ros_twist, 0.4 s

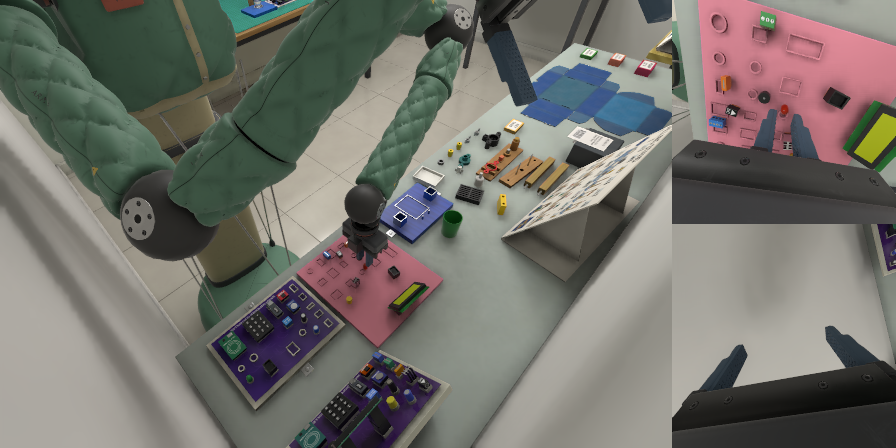R 863 150 1493, 78 -27 -57, -58 4 -81, 110. L 557 186 841, 0 0 -100, 100 10 0, 21. Camera 982 -190 1649, -53 37 -76, 62 78 -6

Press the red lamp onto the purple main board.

right_twist: {linear: {x: 0.001, y: 0.001, z: -0.001}, angular: {x: 0.00, y: 0.00, z: 0.00}}
right_gripper: {position: 0.110}
left_twist: {linear: {x: 0.000, y: 0.001, z: -0.005}, angular: {x: 0.00, y: 0.00, z: 0.00}}
left_gripper: {position: 0.021}
